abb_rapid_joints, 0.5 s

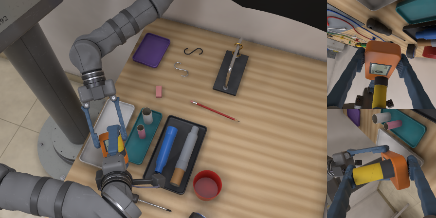R joints 79 24 -79 52 -103 134 -64, 550 -107 187, -57 51 -64, 48 -43 -77, 97. L joints 73 24 -102 125 32 -80 111, 491 -88 131, 69 -50 -53, 55 83 -8, 61. Camera 864 -263 1014, -31 34 -89, 78 62 -4
T_ROB_R: MoveAbsJ [79.3,23.7,-78.8,52.0,-103.3,133.6,-63.7], vmax, fine, tool0;
T_ROB_R: g_MoveTo 97.1;
T_ROB_L: MoveAbsJ [73.1,24.2,-101.6,125.0,31.7,-80.5,110.9], vmax, fine, tool0;
T_ROB_L: g_MoveTo 60.8;

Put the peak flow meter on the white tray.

T_ROB_R: MoveAbsJ [82.0,22.4,-81.6,46.8,-103.6,137.5,-68.6], vmax, fine, tool0;
T_ROB_R: g_MoveTo 124.0;
T_ROB_L: MoveAbsJ [73.0,24.2,-101.6,125.2,31.6,-80.9,111.0], vmax, fine, tool0;
T_ROB_L: g_MoveTo 51.3;
